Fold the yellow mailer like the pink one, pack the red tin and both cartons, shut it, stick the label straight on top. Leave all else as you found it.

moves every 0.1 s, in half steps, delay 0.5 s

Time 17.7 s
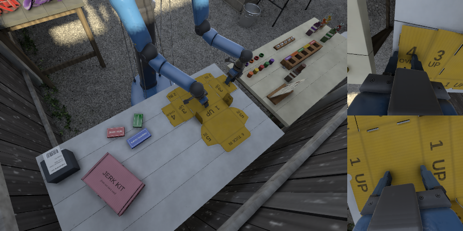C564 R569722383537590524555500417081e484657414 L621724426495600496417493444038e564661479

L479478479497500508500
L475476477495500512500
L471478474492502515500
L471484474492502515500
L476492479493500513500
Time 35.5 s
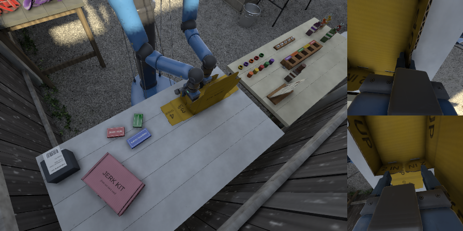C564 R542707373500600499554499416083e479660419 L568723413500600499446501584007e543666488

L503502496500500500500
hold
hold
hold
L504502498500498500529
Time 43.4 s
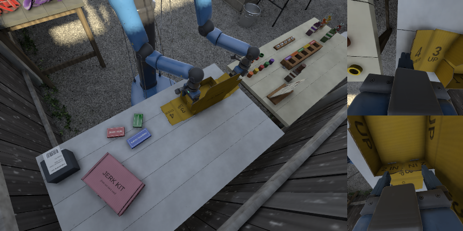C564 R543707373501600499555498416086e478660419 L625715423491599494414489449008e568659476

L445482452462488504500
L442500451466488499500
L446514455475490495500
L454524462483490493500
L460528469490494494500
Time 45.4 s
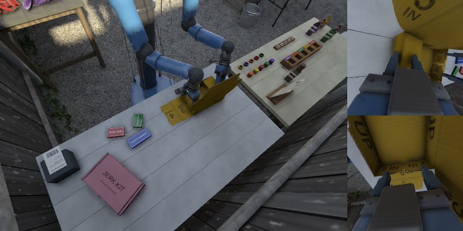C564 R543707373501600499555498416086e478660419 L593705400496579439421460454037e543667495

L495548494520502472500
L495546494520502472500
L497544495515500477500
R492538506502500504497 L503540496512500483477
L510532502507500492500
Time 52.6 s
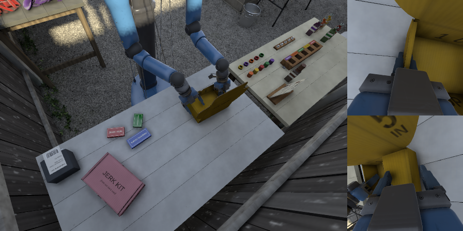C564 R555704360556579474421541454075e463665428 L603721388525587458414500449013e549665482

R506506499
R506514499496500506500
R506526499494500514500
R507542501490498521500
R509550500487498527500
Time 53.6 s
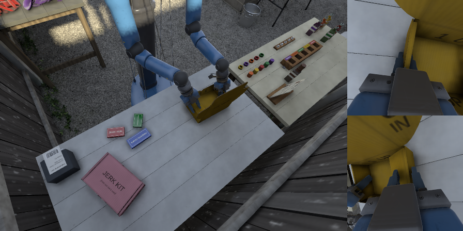C564 R554709360546583469417528451036e465665427 L603721388525587458414500449013e549665482

R487522488500500504464
R488510490
hold
R494508492
R494508492499500503500
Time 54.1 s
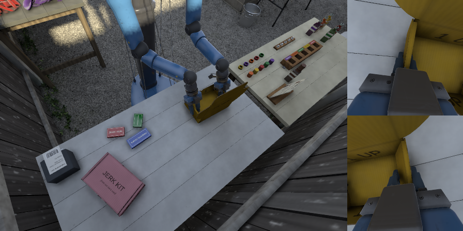C564 R554718360526586457414501450035e471663426 L603721388525587458414500449013e549665482

hold
hold
hold
R496510493498502505490
R500518496497500508491
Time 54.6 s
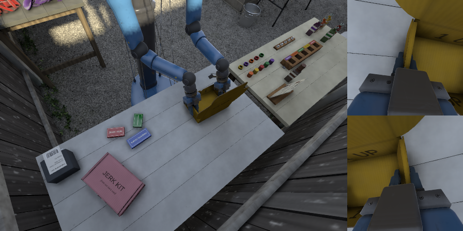C564 R553719359527586457414502449028e471664426 L603721388524587458414500449013e549665482

R500526496 L501524497497500499500
R500536496
R500548496
R500556496500500504500
R500564496
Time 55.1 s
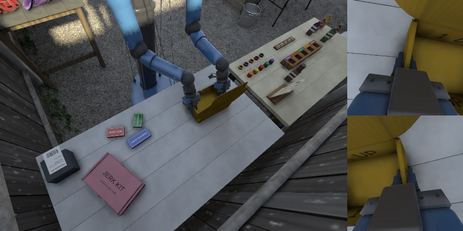C564 R553719359528586458414503449016e470664426 L603721388525587458414500449013e549665482

hold
R498558496
hold
hold
R498542496
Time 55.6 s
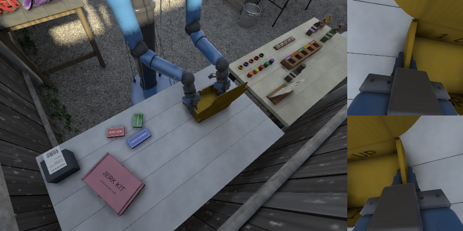C564 R553719358528585456414502449017e470663426 L603721388525587458414500449013e550664481

R498530496
R501514497 L502524499
R501502497503500505510
R502500499500500504507
R504500498
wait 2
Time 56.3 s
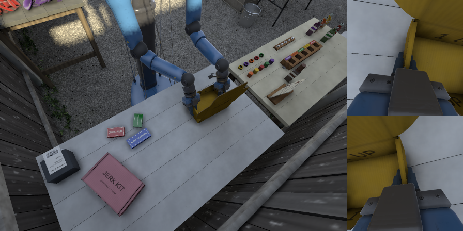C564 R553720358527586456414502449016e470664426 L603721388525587458414500449013e549665482

hold
R503502496502500499477
hold
hold
hold
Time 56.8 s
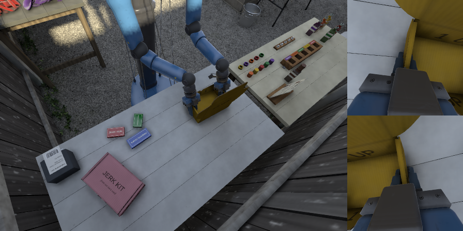C564 R552719358525586456414500450023e470664426 L603721388525587458414500449013e549665482

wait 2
R506512499500500500504
R506520499
R504530498
R504542498
R504550498
R504554498503498501490
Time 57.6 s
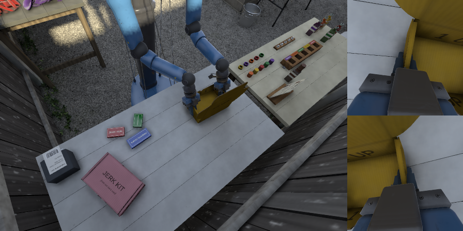C564 R552719358525586457414500450013e470664426 L603721388525587458414500449013e549665482

R502552499503498501493
R502552499
hold
hold
hold
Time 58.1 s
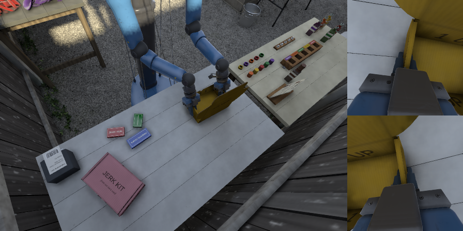C564 R552720358525586456413500450014e471663426 L603721388525587458414500449013e550664481

hold
R504526498503500501515 L502512499497500499515
R502506499503500501519 L500502500497500499519
R505498497 L502500499
hold
hold
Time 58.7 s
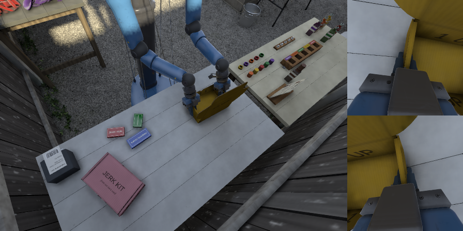C564 R552721358525586456414500450013e471663426 L603721388525587458414500449013e550664481

R497500499 L498502501
R496490502503500501500 L497494504501500502500
R496474504506500504500 L496480506504500503500
R492448511513500507500 L494454510509500504500
R484426517516500510540 L489436514515500508500
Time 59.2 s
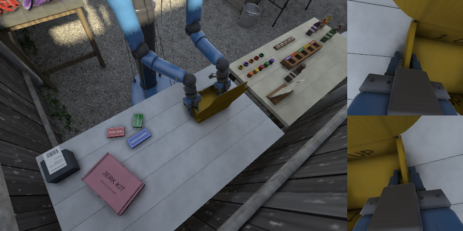C564 R553721358525587458414500449032e471664426 L603721388525587458414500449032e549665482

R470420515519502511540 L487428515518500509500
R452428511519506511540 L487432515516500510500
R428456496513512507540 L490448512513500509500
R409484483506518504540 L494468510509500504500
R397498478504520503540 L497486504
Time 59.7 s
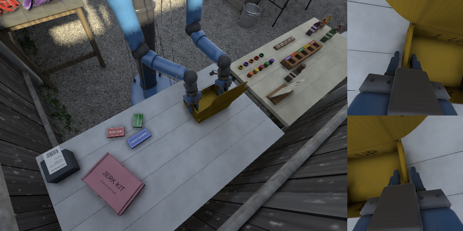C564 R551710360521591465414500449032e472663425 L601711390521591464414500449032e550664481

R397498478503518501529 L498496501501500502500
R400498479503518501500
R402498478501520502500
R401498476501520502500
R400498479501518502500
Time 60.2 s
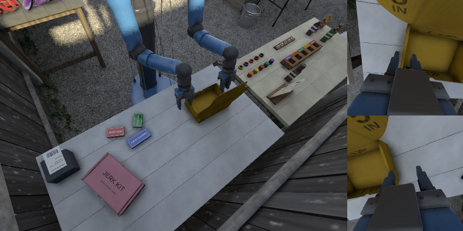C564 R533699359513595473409501459067e468664425 L599700393516595473414500449032e552663477

R400498479501518502500
R402498478503518501500
R401498476503518501500
R402500478502520504500
R407508479502518504500
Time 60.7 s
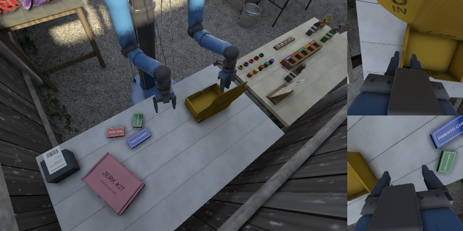C564 R505698353508596473403501476088e457666430 L599699393515595473414500449032e552663476

R417520481501516502500
R446542487
R477560494501504502500
R493554499
R498536501
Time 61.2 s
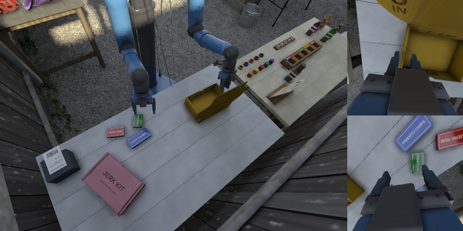C564 R475698346502597474400501494088e451667434 L599700393515595473414500449032e552663476

R501518502498500501500
hold
hold
hold
hold
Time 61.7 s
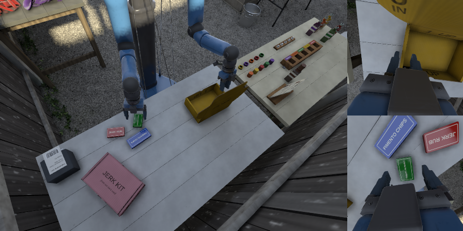C564 R468710344500597475400500499088e451667436 L599700393515595473414500449032e552663476

hold
hold
R496498502 L499498503
R497496504
R499498503
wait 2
R500512500500502500496
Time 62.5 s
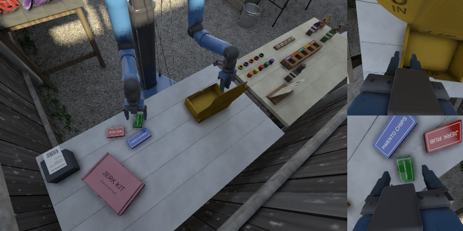C564 R468711345500597474400500499088e450667437 L599700393515595473414500449032e552663476

R500526500
R499536503500502500500
R500542504
R501540502499502498496
R501530502
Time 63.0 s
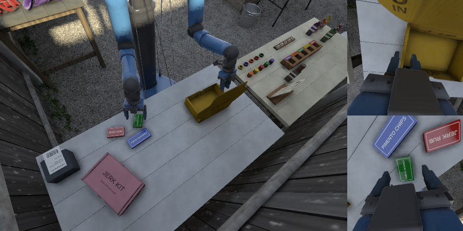C564 R467711345500597474400500499088e450667437 L599699393515595473414500449032e552663477

R501516502500502500496
hold
R500498500500500500496
hold
R500500500500500500496
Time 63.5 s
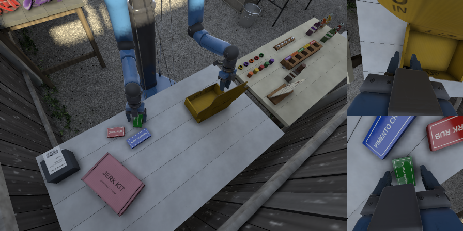C564 R467722345500597474400500501080e450667438 L599699393515595473414500449032e552663476

hold
R500500500500500500496
hold
R498498501500500500496
hold
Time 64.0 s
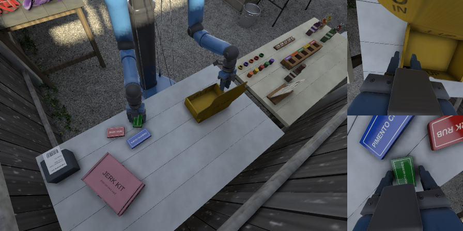C564 R468723346500597474400500502068e450667439 L599699393515595473414500449032e552663476

R500500500500500500496
hold
R500500500500500500496
hold
R500498500500500500496
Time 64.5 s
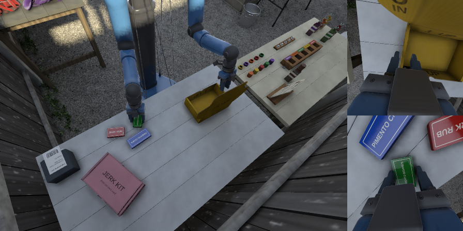C564 R467723346500597474400500502060e450667439 L599699393515595473414500449032e552663476

hold
hold
R500500500500500500496
hold
R500498500500500500506 L499498503
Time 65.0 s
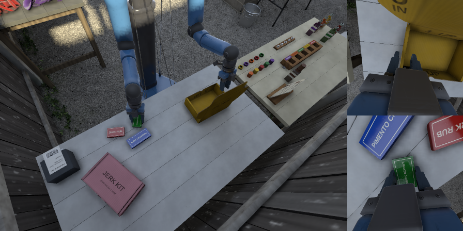C564 R467723345500597474400500502051e450667439 L599699393515595473414500449032e552663476

R500484500 L501496506503498501500
R500466500 L503492514
R500440500 L506484526505494502500
R503414501 L509480536507492505500
R521408507500496500500 L508484530506492504500
R544416512500492500500 L504490518505496502500
R571444516500490500500 L502494508
R593476521500486500500
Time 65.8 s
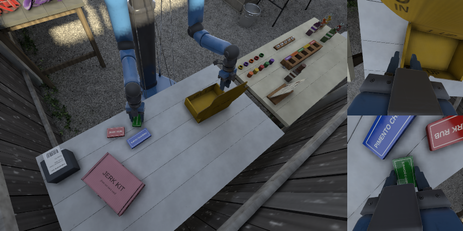C564 R467719345500597474400500502050e450667438 L599698395515595474414500449032e552663477

R603494522500484500500
R605500526502484499500
R605502526502484499500
R604502524499482498500
R605502526499482498500
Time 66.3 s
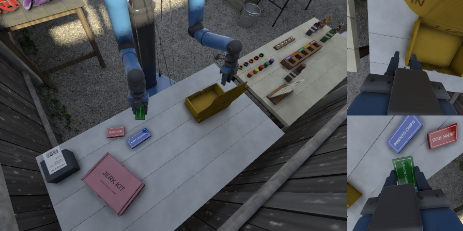C564 R477698348501597474400500497050e451667435 L601695401514597480417500444032e553663477

R605502526502484499500
R604502524502484499500
R604500524501482497500
R605500526499482498500
R605500526500484500500
